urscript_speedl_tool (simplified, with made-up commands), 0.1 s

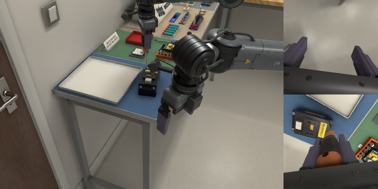R 13 558 1010, -1 100 0, -27 0 96, 34. L 85 492 490, -8 99 13, 74 -2 67, 94. Base. Camera 742, -1 64 77, 100 1 0

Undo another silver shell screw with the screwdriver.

right: speedl(in_tool([0.001, 0.002, -0.004, 0.00, 0.00, 1.75]), a=5)
right: rq_move(255)
left: speedl(in_tool([0.000, 0.000, 0.000, 0.00, 0.00, 0.00]), a=5)
left: rq_move(0)
set_base([0.000, 0.000, 0.00])
